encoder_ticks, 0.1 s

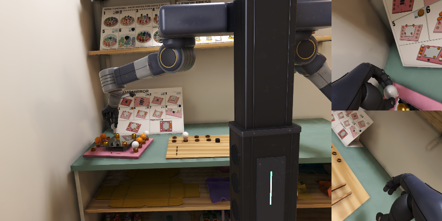R joints 89 45 -64 123 60 -85 -4, 417 -310 254, 14 4 -99, 96 26 14, 50, tips 15 14 124, 24 79 126, 6 79 125, -10 41 66, -22 39 60. L joints 52 75 -94 43 60 -45 38, 636 522 104, -1 0 -100, -83 -56 1, 26, tips 15 -24 125, 25 -65 126, 6 -65 125, -10 -43 56, -22 -42 51. Torso joints 619. Base. Camera -800 316 460, 98 -6 -20, -8 -100 -6
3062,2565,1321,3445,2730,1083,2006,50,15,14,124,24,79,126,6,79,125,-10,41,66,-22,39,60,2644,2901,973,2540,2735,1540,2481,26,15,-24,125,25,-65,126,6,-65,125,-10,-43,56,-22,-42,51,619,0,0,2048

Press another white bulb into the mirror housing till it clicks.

3064,2563,1319,3444,2729,1084,2004,50,15,14,124,24,80,126,6,79,125,-10,41,66,-22,39,60,2603,2892,993,2416,2771,1572,2423,10,20,-61,110,21,-45,119,6,-51,118,-10,-43,56,-21,-42,51,619,0,0,2048
